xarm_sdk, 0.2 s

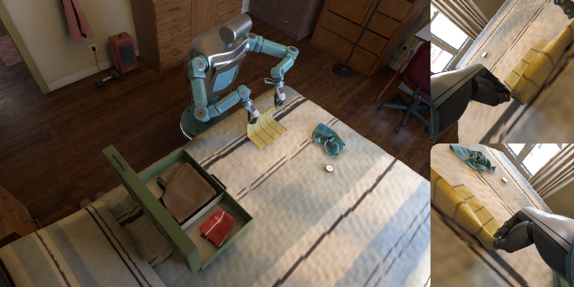R 556 -122 136, -5 0 -100, 99 13 -5, 0, tips 15 34 125, 24 49 125, 5 48 126. L 557 126 137, -5 1 -100, -97 22 5, 0, tips 14 -40 125, 21 -51 126, 4 -43 123. Base. Camera 1229 -1147 1409, -42 45 -79, 66 75 7
right.set_servo_cartesian([555.9, -122.1, 135.7, -177.1, -0.2, 97.6])
right.set_gripper_position(0)
right.move_thumb(14.9, 34.4, 124.9)
right.move_index(23.5, 48.5, 125.2)
right.move_middle(4.9, 48.5, 125.7)
left.set_servo_cartesian([556.8, 126.1, 136.9, 177.0, -0.1, -102.5])
left.set_gripper_position(0)
left.move_thumb(14.4, -40.1, 124.8)
left.move_index(21.1, -50.8, 125.8)
left.move_middle(4.3, -42.6, 122.9)
base.move(0.0, 0.0, 0.0)

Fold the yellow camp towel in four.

right.set_servo_cartesian([536.4, -123.9, 125.9, -176.9, -0.1, 97.6])
right.move_thumb(16.9, 56.3, 116.9)
right.move_index(19.4, 35.6, 119.0)
right.move_middle(4.9, 41.9, 122.0)
left.set_servo_cartesian([536.8, 126.3, 125.7, 176.8, 0.0, -102.5])
left.move_thumb(17.3, -60.8, 116.4)
left.move_index(19.6, -36.3, 119.3)
left.move_middle(4.6, -40.7, 121.7)
base.move(0.0, -0.1, 0.0)
